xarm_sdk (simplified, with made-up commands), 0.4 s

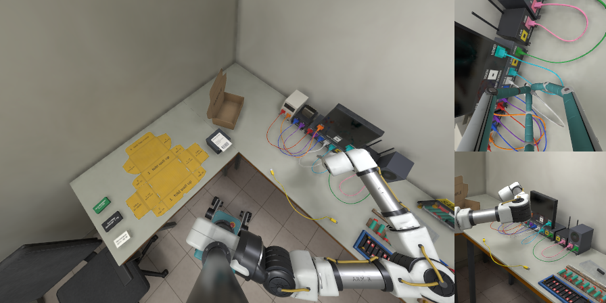R 645 -377 125, 52 -27 -81, -70 42 -58, 5, tips 0 -5 197, 10 2 198, -10 2 198. Base. Camera 160 15 932, 34 16 -93, 42 -91 -1
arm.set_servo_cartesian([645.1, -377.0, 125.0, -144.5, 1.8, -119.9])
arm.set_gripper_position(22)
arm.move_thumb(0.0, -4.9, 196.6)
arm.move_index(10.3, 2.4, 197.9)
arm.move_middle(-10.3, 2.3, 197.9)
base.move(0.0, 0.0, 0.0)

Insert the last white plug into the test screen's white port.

arm.set_servo_cartesian([715.6, -380.2, 122.8, -138.9, 0.1, -109.1])
arm.set_gripper_position(0)
arm.move_thumb(0.0, -3.7, 196.2)
arm.move_index(-3.1, 0.2, 193.5)
arm.move_middle(3.0, -0.4, 193.4)
base.move(0.0, 0.1, 0.0)
